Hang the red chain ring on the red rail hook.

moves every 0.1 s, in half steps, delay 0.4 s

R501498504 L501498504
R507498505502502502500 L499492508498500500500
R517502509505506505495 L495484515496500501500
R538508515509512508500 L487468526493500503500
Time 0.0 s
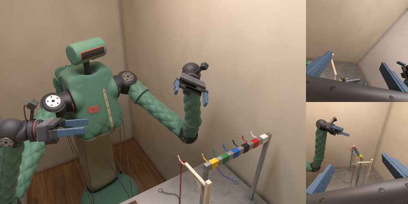C530 R442602395598507518519462409110e332708404 L531602432484507402409459512110e547717525

R559516519512518510495 L479452537489500502500
R581524525518522514500 L473440546486500501500
R592530528519526516496e543482488 L472436550483500503500
R596534528521526518500e558480486 L472436550483500503500
R594534528521528518495e563480488 L470436549483500503500
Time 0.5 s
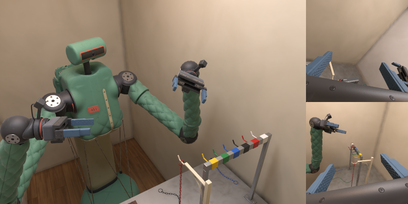C530 R448604396599510512515467407100e332706403 L529598435484504401410459513110e547716525

R589534525521528518500e569478489 L470436549484500501500
R583532524521528518495e575476490 L470436549484500501500
R577532523521528518500e579478493 L470436549483500503500
R577530523521528518496 L470434551483500503500
R569530521519526518500 L472436550485500503500e486480475
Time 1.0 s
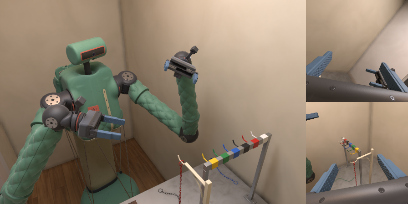C530 R472613402597525493496486401091e342700400 L522583447484489402411459519110e546711520

R565532521521526518495 L470434551483500503500
R558530517521528516500 L470438549483502503500
R556532515521528518496 L470440549486500501500
R552530514519526518500 L478450541487500502500
R548530513521526518495 L484462532489500502500
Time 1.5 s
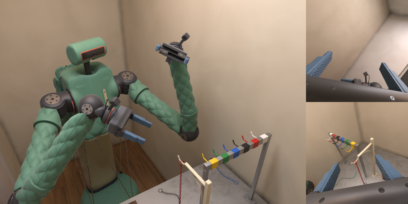C530 R493623407586544475471504404077e365691398 L513565460485474405412461525110e544701513

R541528510521526518500 L493480517
R537526509521528518496
R535528509521528518500e553476510
R529526508519526516495e528454501
R522524504519526516500e507432493 L495496503
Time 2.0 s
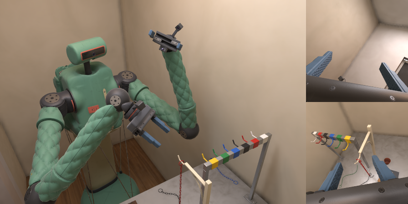C530 R506632410571563467447515416068e383684399 L509554468485464408412462529110e544694509

R516524503521526516496e501422492
R512524500521526518500e509430498
R510524500521526518497e514444503 Le495514503
R508522501519524516500e514456503
R504520499516520511500e506460501 Le497518504
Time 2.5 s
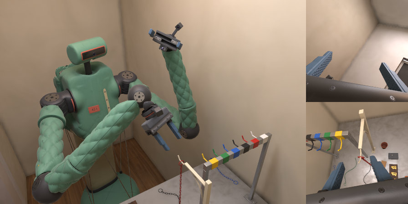C530 R514639411553577465428519433055e389674400 L509554468485464408412462529110e544693509

R500510498511512508500e502472500
Re504490501 Le496516501
hold
hold
hold
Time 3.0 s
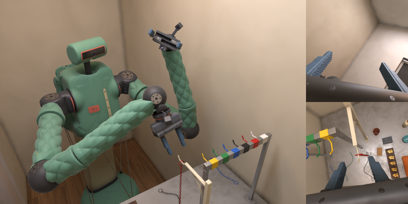C530 R517646410534589470413517454052e390656399 L509554468485464408412462529110e544693509

hold
hold
R495498503 L495494505
hold
R497496504
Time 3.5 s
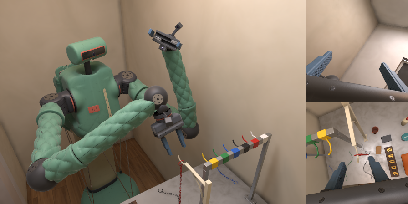C530 R517646410533589470413517454052e390655399 L508554468485464408412462529110e543693509

L495498503
hold
R498498502500500500497
R500506498e500504500
R503518494500500500493e496500499
R508536489e496514497
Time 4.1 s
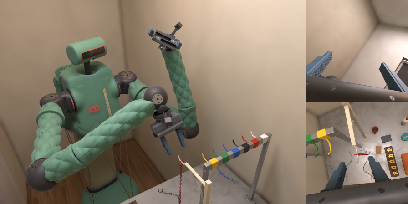C530 R516646410533589470413517454052e390655399 L508554469485464408412462529110e544693509

R513550486498502498494 L498496502
R515552485
R513548486500500500497
R512532488
R509522494
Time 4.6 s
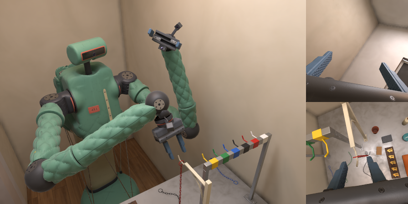C530 R518652408533589470413517454039e389655399 L508554469485464408412462529110e544693509

R502512498
hold
hold
R500498502500500500482
R500498502
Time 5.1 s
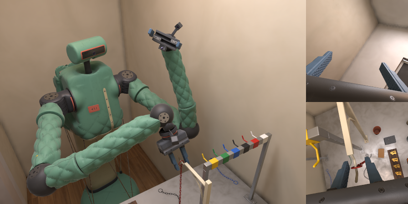C530 R522662405533589470413517454036e389661399 L508554469485464408412462529110e543693509

hold
hold
hold
hold
R498496502500500498493
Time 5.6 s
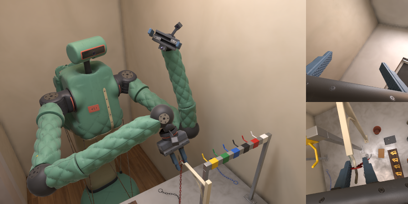C530 R522663405533589470413517454024e389661399 L508554469485464408412462529110e543693509

hold
hold
hold
R497494506
R494490511
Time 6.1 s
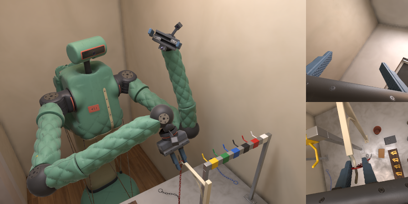C530 R522662405534589470413518454023e389662399 L508554469485464408412462529110e543693509

R491486515
R488486518
R488484520
R488480520
R488478522
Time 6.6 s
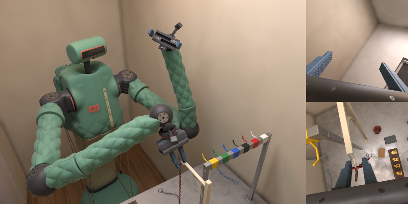C530 R521662406534589470413518454023e389661399 L508554469485464408412462529110e543693509

R487482524
R484484530
R482486531
R489490528
R500494520
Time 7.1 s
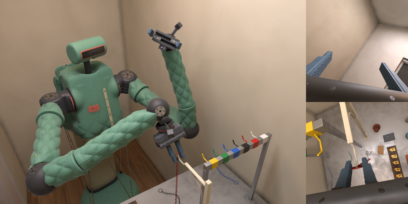C530 R518658411534589470413518454023e388660399 L508554469485464408412462529110e543693509

R513496517
R524496515
R535498517
R545498519
R557496523
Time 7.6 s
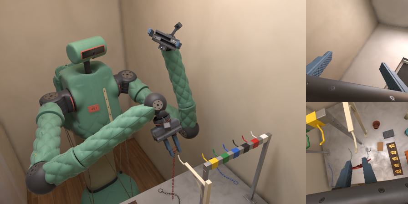C530 R517656417534589470413518454023e389659399 L508554469485464408412462529110e543693509

R567496525
R576498531
R581498534500500498500
R585496534
R587496533501500496500
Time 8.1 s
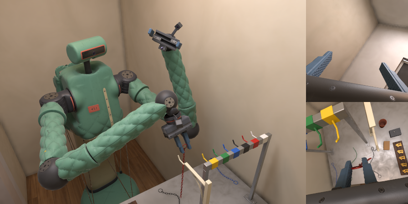C530 R529656421534589470413518454023e399657402 L508554469485464408412462529110e543693509

R589498533
R587498535501500496500
R589496535501500496500
R583494532503500494500
R578496531
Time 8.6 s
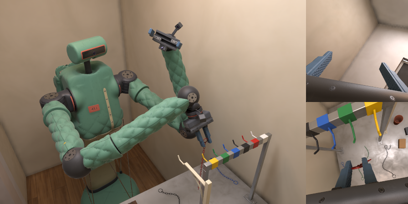C530 R554656430535589471413519455023e422653414 L509554469485464408412462529110e543693509

R567498525501498496500
R557496523501498496500
R547496519
R538496515501500496500
R528496511 L494496501
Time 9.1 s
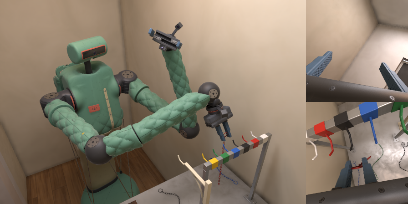C530 R575657438536589473413522455023e437650425 L509554469485464408412462529110e543693509

R517496507
R509496506500500498500
hold
hold
R496496501
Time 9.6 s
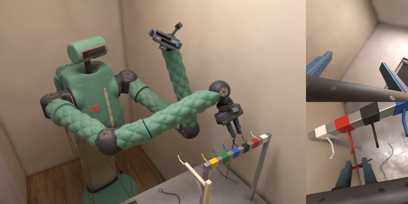C530 R586657442538588473414524455023e447648433 L508554469485464408412462529110e543693509

hold
hold
hold
R496494501
R494492499
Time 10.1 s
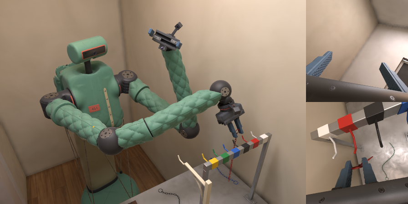C530 R588657442539588474414524455023e448648435 L508554469485464408412462529110e543693509

hold
hold
hold
hold
hold
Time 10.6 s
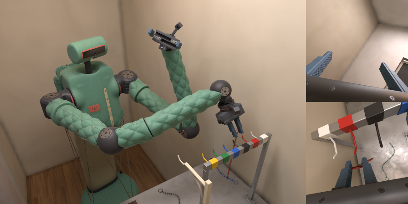C530 R587656442539588474414524455023e448648435 L508554469485464408412462529110e543693509

R499498496
R503500486
R508502479
R511502474
R509504475
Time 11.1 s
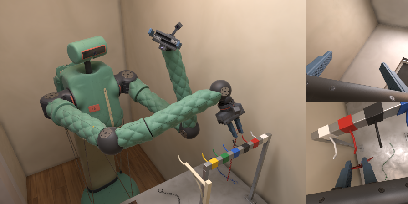C530 R588656442539588474414524455023e448648435 L508554469485464408412462529110e543693509

R506508479
R503512482
R503512484
R505510485
R507506485
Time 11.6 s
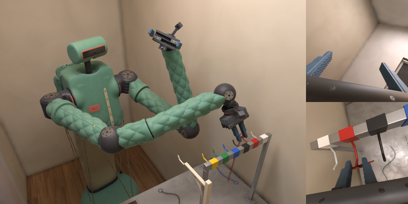C530 R591659435539588474414524455023e449648436 L508554469485464408412462529110e543693509

R505502487
R502502490
hold
hold
hold
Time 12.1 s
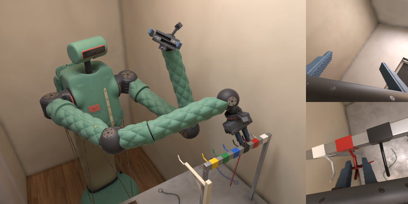C530 R593662431539588474414524455023e450649437 L508554469485464408412462529110e543693509

hold
R496496501502500500516
hold
R496496501500500500500
hold
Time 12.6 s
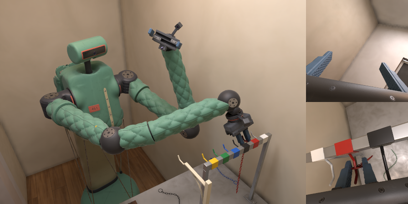C530 R593662430539588474414524455023e450649437 L508554469485464408412462529110e543693509

hold
R493488503
R489480504498500498500
R482460511496500497500
R472444517494500497508e498488500
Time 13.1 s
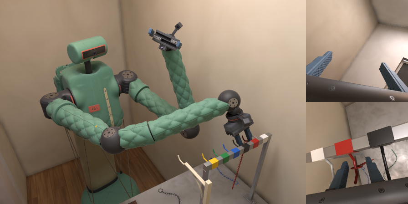C530 R593662430539588474414524455039e450649437 L508554469485464408412462529110e543693509

R462430529491500496500e493484495
R455430544491500496517
R455438553491500496500
R461450554493500495503
R470470541494500497500
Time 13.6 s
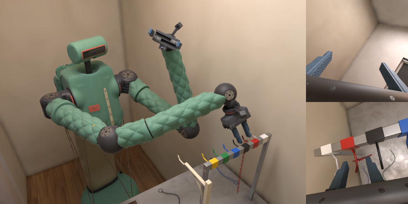C530 R590653433540587471415525454046e448646435 L508554469485464408412462529110e543693509

R480482529
R489490514
R493494507500500500500
hold
hold
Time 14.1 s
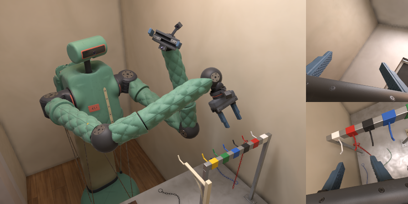C530 R581642445544583465416524452059e443641431 L508554469485464408412462529110e543693509

hold
hold
hold
hold
hold
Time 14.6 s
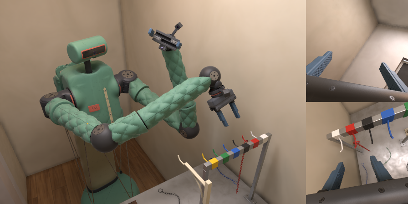C530 R580641446544583465415524452059e443640431 L508554469485464408412462529110e543693509

hold
hold
hold
hold
hold
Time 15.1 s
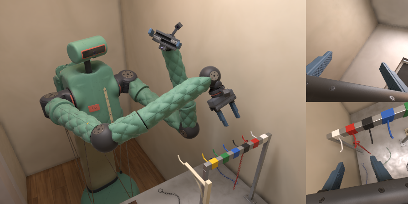C530 R580641446543583465415524452059e443640431 L508554469485464408412462529110e543693509

hold
hold
hold
hold
hold
hold
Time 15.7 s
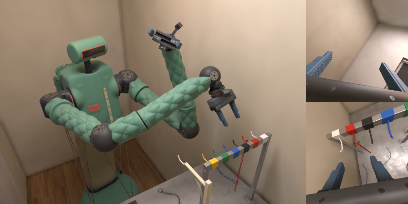C530 R580641446543583465415524452059e443640431 L508554469485464408412462529110e543693509

hold
hold
hold
hold
hold
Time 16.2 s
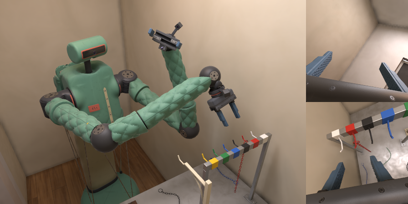C530 R580641446543583465415524452059e443640431 L508554469485464408412462529110e543693509

done
